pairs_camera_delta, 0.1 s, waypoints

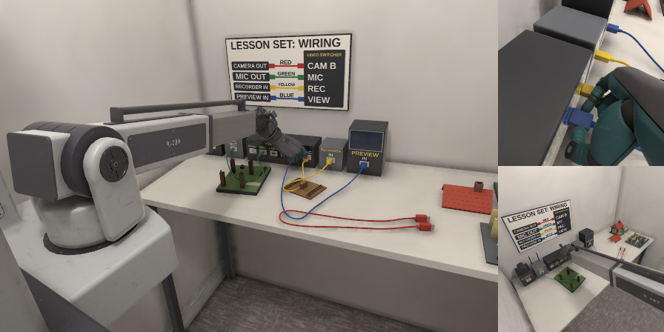R 174 -26 1336, 19 61 77, 89 23 -39, 2, tips 16 31 105, 18 64 105, 7 32 70, -8 28 64, -17 31 56. Base. Camera 596, -8 -90 -43

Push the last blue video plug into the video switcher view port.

position x=-6 y=-11 z=-11 grip=+4 thumb thumb_x=+0 thumb_y=-5 thumb_z=+0 index index_x=-1 index_y=+4 index_z=+0 middle middle_x=+0 middle_y=+0 middle_z=+2 ring ring_x=+0 ring_y=+0 ring_z=+1 little little_x=+0 little_y=-1 little_z=+0 | base forward=+0 left=+0 turn_left=+0.0
